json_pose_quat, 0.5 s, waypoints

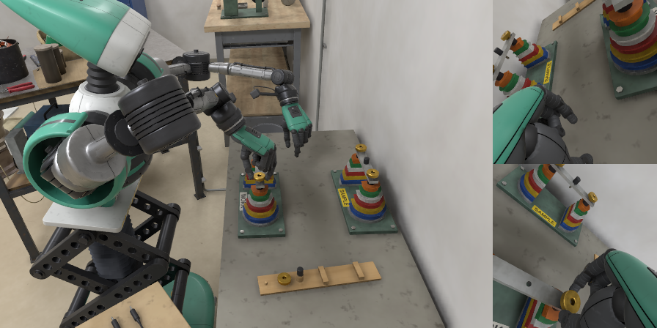R 423 -59 962, -3 -16 -99, 99 -14 -1, 13, tips 16 27 124, 16 65 125, 6 45 62, -10 43 56, -22 41 51. L 527 200 875, -1 -1 -100, -36 93 -1, 28, tips 15 -17 124, 15 -77 126, 6 -43 74, -10 -40 66, -22 -39 59. Base. Camera 423 -850 1531, -3 83 -56, 100 1 -5
{"right": {"position": [0.423, -0.059, 0.962], "rotation": [0.051, 0.753, 0.653, -0.066], "gripper": 0.013, "thumb": [0.016, 0.027, 0.124], "index": [0.016, 0.065, 0.125], "middle": [0.006, 0.045, 0.062], "ring": [-0.010, 0.043, 0.056], "little": [-0.022, 0.041, 0.051]}, "left": {"position": [0.527, 0.200, 0.875], "rotation": [0.004, 0.186, -0.983, 0.005], "gripper": 0.028, "thumb": [0.015, -0.017, 0.124], "index": [0.015, -0.077, 0.126], "middle": [0.006, -0.043, 0.074], "ring": [-0.010, -0.040, 0.066], "little": [-0.022, -0.039, 0.059]}, "base": [0.000, 0.000, 0.000]}

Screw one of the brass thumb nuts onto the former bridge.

{"right": {"position": [0.423, -0.060, 0.961], "rotation": [0.027, 0.943, 0.321, -0.083], "gripper": 0.000, "thumb": [0.017, 0.044, 0.119], "index": [0.017, 0.049, 0.120], "ring": [-0.010, 0.042, 0.056], "little": [-0.021, 0.041, 0.051]}, "left": {"position": [0.528, 0.200, 0.874], "middle": [0.006, -0.043, 0.073], "little": [-0.021, -0.039, 0.058]}}
